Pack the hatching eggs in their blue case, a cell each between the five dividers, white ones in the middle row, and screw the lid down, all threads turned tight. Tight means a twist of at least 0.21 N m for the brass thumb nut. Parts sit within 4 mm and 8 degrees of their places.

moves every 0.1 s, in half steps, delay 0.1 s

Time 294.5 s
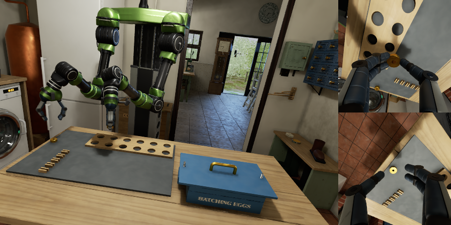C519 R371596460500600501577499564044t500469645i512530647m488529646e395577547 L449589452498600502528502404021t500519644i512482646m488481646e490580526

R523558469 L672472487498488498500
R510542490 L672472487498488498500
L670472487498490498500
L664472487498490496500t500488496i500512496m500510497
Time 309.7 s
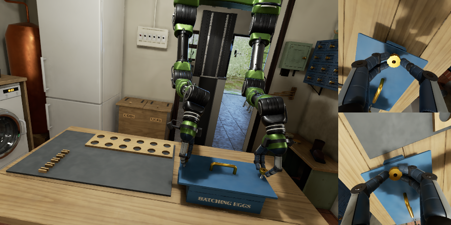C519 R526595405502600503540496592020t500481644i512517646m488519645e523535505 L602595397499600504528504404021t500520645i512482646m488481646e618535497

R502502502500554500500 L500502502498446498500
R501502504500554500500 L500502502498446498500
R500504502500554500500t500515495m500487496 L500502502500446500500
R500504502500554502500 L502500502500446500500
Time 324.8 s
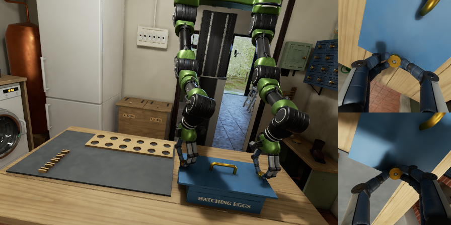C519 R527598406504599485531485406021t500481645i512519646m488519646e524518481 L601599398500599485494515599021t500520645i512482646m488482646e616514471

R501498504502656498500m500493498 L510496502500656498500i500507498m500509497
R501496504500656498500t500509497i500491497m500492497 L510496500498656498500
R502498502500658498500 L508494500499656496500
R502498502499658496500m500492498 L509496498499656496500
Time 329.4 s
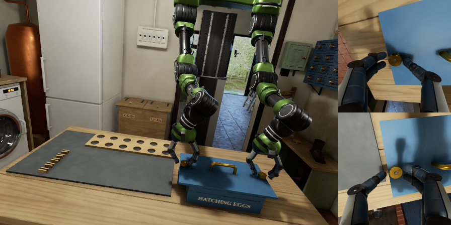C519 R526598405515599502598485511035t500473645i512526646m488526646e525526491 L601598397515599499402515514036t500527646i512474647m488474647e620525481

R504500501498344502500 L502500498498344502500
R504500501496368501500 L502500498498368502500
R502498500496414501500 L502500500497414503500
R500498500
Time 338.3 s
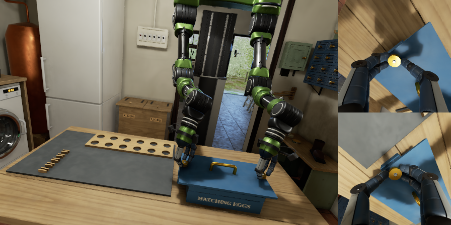C519 R527599405509599511561486578022t500480645i512518646m488520646e523531498 L601598397512599508422514440025t500522646i512481647m488480647e621530488

R495496503500632500500t500505498i500497499m500494498 L495498505500632500500t500490496i500505497m500505497
R495496505500648502500t500506498i500495499m500493498 L494498507500648502500t500488496i500506498m500507498
R495496505500654502500t500507498i500494499m500492498 L498496508502654502500i500506498
R496496507502656502500t500508498i500493498m500491497 L500496510502656502500t500489496m500507498
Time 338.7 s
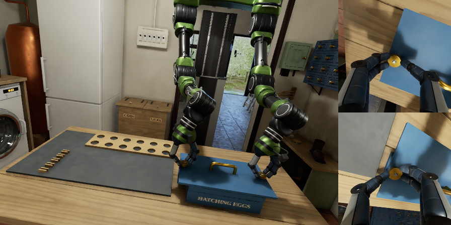C519 R527599405514599504594485529022t500481644i512519646m488520646e525528493 L601599397515599500401515496022t500521644i512482645m488481645e621526483

R496496507502658502500t500509497i500491497m500490497 L502496511502656500500i500507499
R496496507502658502500t500509497m500489497 L504496509502656500500
R499496506502656502500 L506496510502656500500
R499496506502656500500t500509497 L506498508504656499500i500506498
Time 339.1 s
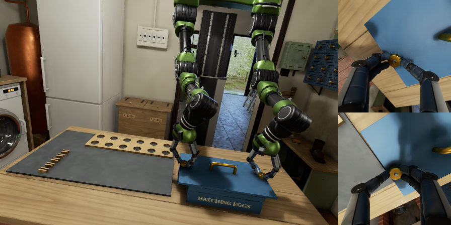C519 R527599406511599490575485436021t500481644i512519646m488520646e525520483 L601599398508599487443515581021t500520644i512483646m488482645e618517473

R499496504502656500500 L509498506502656498500
R501496504502656498500 L509496504503656497500
R501498504502658498500 L510496502501656496500
R502498502500658498500 L510496502501656496500
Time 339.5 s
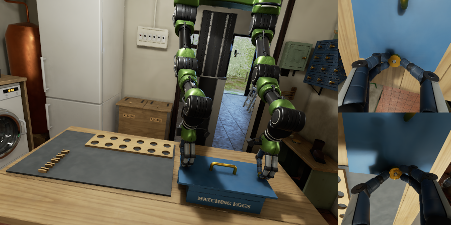C519 R528599406499599485499485401021t500481644i512518646m488519646e522517480 L601599398495599486527515595021t500520644i512483646m488482645e614514471

R502498502500658498500 L510496500501656496500
R502498502500658498500 L511496498499656496500
R500498502500658498500 L509496496499656496500
R500498500498658498500 L507496495497656497500t500490497i500508497
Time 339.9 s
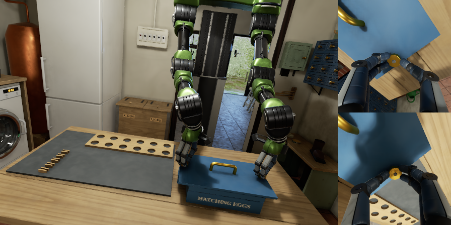C519 R528599405487599491422485439021t500480645i512518646m488518646e519522485 L602599398485599495591515539021t500519644i512482646m488481645e613520477

R500498500498656498500 L506496493497656497500
R500498498498656498500i500494498m500493497 L504496493497656497500
R498498498497656497500 L500496492497656497500
R498498498496658499500 L500496492496656499500
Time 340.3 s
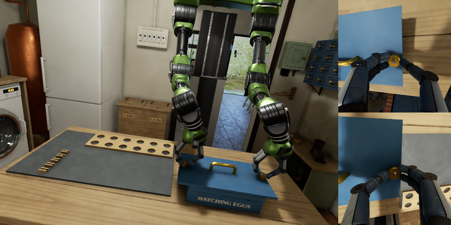C519 R528599405485599505404484522021t500480645i512517646m488518646e518528493 L602599397487599509587516454020t500519644i512482645m488481646e615527485

R496498499496658499500 L497498497496656501500
R493500503496648499500 L496498501494648501500
R495500503496606499500 L496498501494606501500
R497500503496558499500 L498498502494558501500
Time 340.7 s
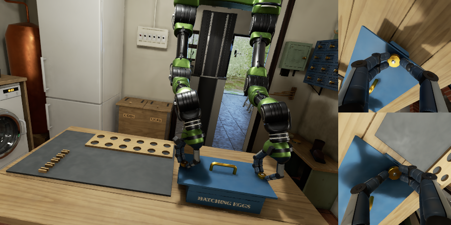C519 R527599405494599514455484588021t500480645i512517646m488518646e520532499 L602599397497599516521516404020t500519644i512482645m488481646e618531490

hold
hold
R497498503498502502500
hold
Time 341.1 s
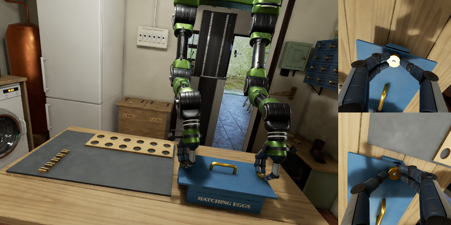C519 R527599404496599514470486594021t500480645i512517646m488518646e520533500 L602599397499599514505514401021t500519644i512482645m488481646e618532491

hold
hold
Rt500506498i500497499m500496499 L499496504t500496499i500504499m500504499
R499496504500492500500t500499500i500499500m500499500 L499496504500492500500t500499500i500501500m500501500
R502496502502454500500t500498500i500502500m500502500 L502494502500456500500t500501500i500498500m500498500
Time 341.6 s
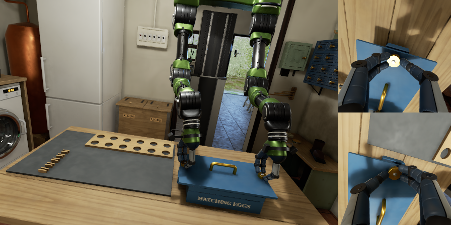C519 R527599405496599513470486594021t500479645i512517646m488518646e520533500 L602599397499599514506514401021t500520645i512482645m488481646e618532492

R504494501502410500500t500498500i500503500m500503500 L502494498500412500500t500502500i500497500m500497500
R504494501500378500500t500497500i500504500m500505500 L504494499500378498500t500503500i500496500m500496500
R505496503498362500500t500497500i500504500 L506496499500362498500m500497500
R503496503498358498500m500503500 L505496503498358498500t500503500i500497500m500498500
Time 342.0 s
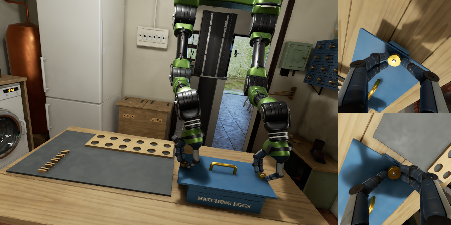C519 R527598405489599511429485569029t500475645i512520646m488522646e519531497 L602598397492599513551515415027t500523645i512479645m488477646e616529488

R505498505500356498500t500499500i500504500m500502500 L505496503498356498500t500503500i500497500m500498500
R503496505500358498500m500502500 L505496507498356498500i500497501m500498501
R503496507500358498500t500499500i500503500 L503496507500358498500t500502500i500497501
R500496508500358498500m500502500 L502496509500358498500
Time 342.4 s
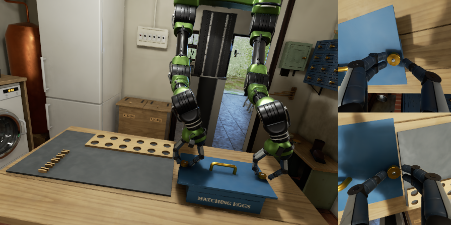C519 R528598405485599499401485496033t500474645i512524646m488525646e518526490 L602598397486599503597515480033t500526645i512476646m488475646e613524482

R498496508502356498500 L500496508500358498500
R498496508502356498500 L500498508502356498500
R499496506502358498500 L501498506502358500500
R499498506502358500500 L501496506502358500500
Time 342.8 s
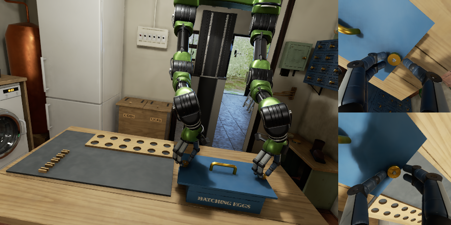C519 R527598406491599489436485425036t500473645i512525646m488526646e520520483 L602598398488599491581514557035t500527645i512474646m488474647e613517474

R497498505502358500500 L498496508502358500500
R497496505502358500500 L496496507502356500500
R495496505502358500500 L496496507502356500500
R495496503502356502500 L495496505502358500500
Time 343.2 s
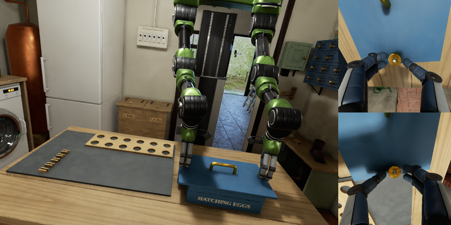C519 R527598405500599485501485401036t500473645i512525646m488526646e522517480 L602598398497599486524515596035t500527645i512474646m488474647e615514470

R495496503502356502500 L497496505502358500500
R497496503502356502500 L497496503500358500500
R495496503502358502500 L495496503500356502500
R496496501500358502500 L496496501500356502500
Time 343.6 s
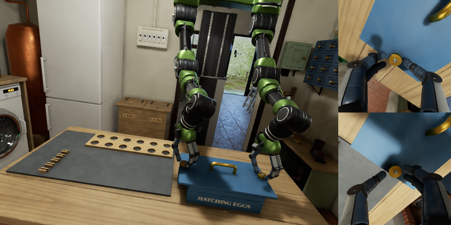C519 R526598405512599492579486441036t500473645i512525646m488526646e525521485 L601598398510599489438515577035t500527645i512474646m488474647e619519475

R498498500500358502500 L498496502500356502500
R502500498500356502500 L500498500500358502500
R504500499500364502500 L502500498500366502500
R502498500500402502500 L502500500500404502500
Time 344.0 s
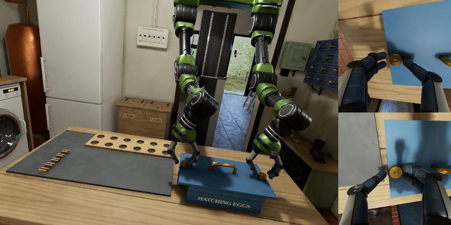C519 R527598405514599503597485518036t500473645i512525646m488526646e525527492 L601598397515599499401515507035t500527645i512474646m488474647e621526482

L500498500498446502500
L500498502
R500500502
hold
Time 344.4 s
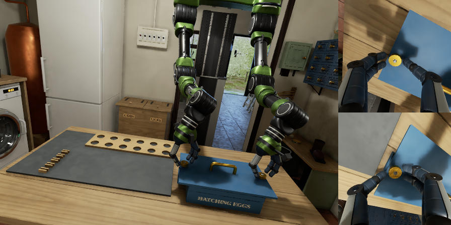C519 R527598405512599507587486548036t500473645i512525646m488526646e525529495 L601598397513599504404514475035t500527645i512474646m488474647e621528485

R500500502498500500500
hold
hold
R499498504500500500500
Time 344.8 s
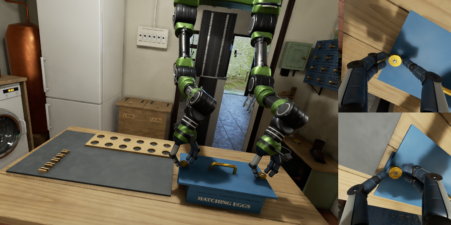C519 R527598405512599507587486548036t500473645i512525646m488526646e525529495 L601598397514599503404514475035t500527645i512474646m488474647e621528485

Rt500504500i500496500m500496500 Lt500496500i500505500m500505500
L500500502502500500500
R502500502500500498500t500504500m500496500 L500502502t500496500m500505500
R502502502t500504500i500497500m500496500 L500502502t500496500i500504500m500504500
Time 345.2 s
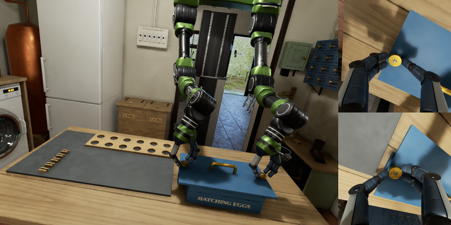C519 R527598405512599507587486548029t500477645i512522646m488523646e524529495 L601598397513599504404514475028t500523645i512479646m488479647e621528485

Rt500504500i500497500m500496500 Lt500501500i500500501m500501500
Rt500500501i500501500m500501500 Lt500498499i500502499m500502499
R499498504500524500500t500503499i500498500m500498500 L499500504500526500500t500493498i500505498m500505498
R497498503500568500500t500508497i500495499m500494498 L499500506500568500500t500487496i500510497m500510497
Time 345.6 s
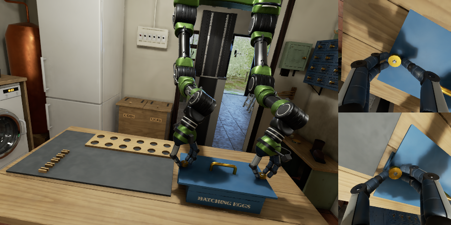C519 R527599405513599507588486546025t500479646i512521646m488521646e524529495 L601599397514599504404514478023t500522645i512481646m488481646e621527484

R497498505500608500500t500512495i500491498m500491497 L499498506500608500500
R497498505500632500500m500491497 L498498508500632500500
R496496507502640502500t500511497i500492498m500491498 L500498508500640502500t500489496
R498496508502642502500t500510497 L502498509502642502500
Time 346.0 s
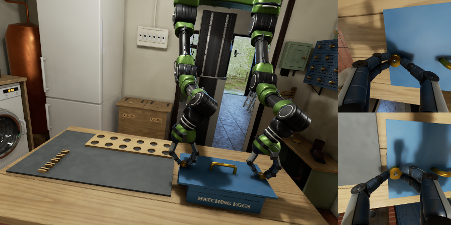C519 R527599405515599497597485482020t500482644i512519646m488520646e525524489 L601599397513599494411515542020t500520644i512484645m488483646e620522478

R499496506502642502500 L502498509502642502500
R501498506502642500500m500490497 L505498507502642500500
R501498504502644500500 L505498507502644500500
R501498504502644500500 L507498506502644498500
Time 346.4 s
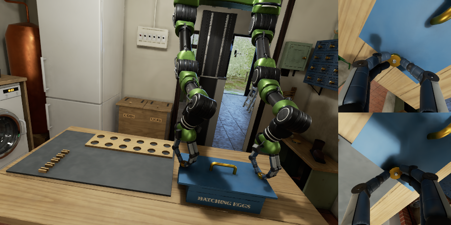C519 R527599406509599488562485423020t500482644i512519646m488519646e525520483 L601599398505599486460515590020t500520644i512484646m488483646e618517473

R501496504502644500500 L507498504502644498500
R502498502502644498500 L507498504500642498500
R502498502502644498500 L508498502500642498500
R502498502502644498500 L508498500500642498500
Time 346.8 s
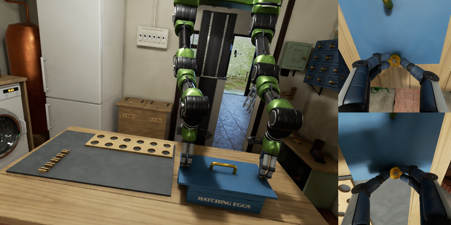C519 R528599406496599486476485404020t500481645i512518646m488518646e521517480 L601599398492599488548515587020t500520644i512483646m488483646e614514471

R502498502500644498500 L508498500500644498500
R502498500500644498500 L507498497498644498500
R500498500500644498500m500493497 L507498497498644498500
R500498500500646498500 L505498495496642499500
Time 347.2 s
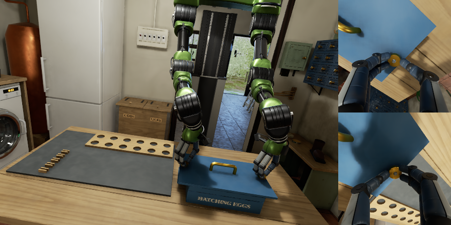C519 R528599405487599493414485451020t500481645i512517646m488518646e519522485 L602599398485599498596515524020t500519644i512483646m488482646e613520477

R500498498498646498500 L503498495496642499500
R498498498498644498500 L501498494496644499500t500491497i500508497m500510497
R498498498498644498500m500495499 L499498494496644499500
R497498495498644500500 L499498494496644499500
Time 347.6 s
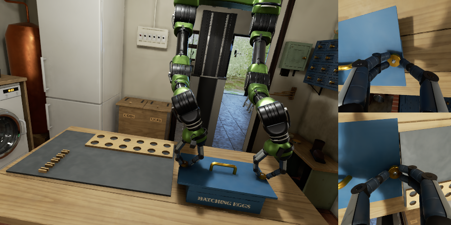C519 R528599405486599506406485530019t500480645i512517646m488516645e518528493 L602599397487599510583516447020t500519644i512483646m488482646e614527485

R497500497496644499500 L497498495496644501500
R494500501496644501500 L496498499496644501500
R493500503496620499500 L496498501494618501500
R495500503496576499500 L496500501494574501500
